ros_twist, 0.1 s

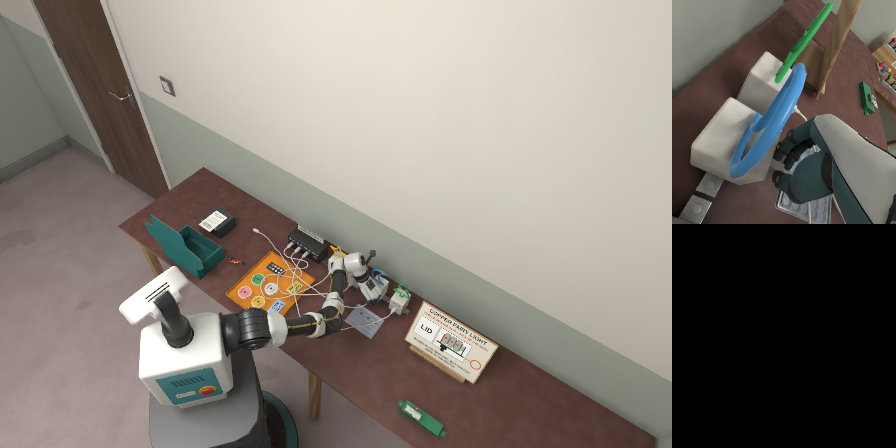R 277 -679 48, 7 2 -100, -82 -57 -7, 5, tips 13 36 123, 24 57 125, 5 56 125, -10 42 56, -22 41 51. Base. Camera -572 -233 1617, 62 -20 -76, -25 -97 4

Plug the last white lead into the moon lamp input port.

twist: {linear: {x: 0.016, y: -0.022, z: 0.003}, angular: {x: 0.00, y: 0.00, z: 0.00}}
gripper: {position: 0.000}
thumb: {thumb_x: 0.000, thumb_y: 0.000, thumb_z: 0.000}
index: {index_x: 0.000, index_y: 0.000, index_z: 0.000}
middle: {middle_x: 0.000, middle_y: 0.000, middle_z: 0.000}
ring: {ring_x: 0.000, ring_y: 0.000, ring_z: 0.000}
little: {little_x: 0.000, little_y: 0.000, little_z: 0.000}
cmd_vel: {linear: {x: 0.000, y: 0.000}, angular: {z: 0.00}}
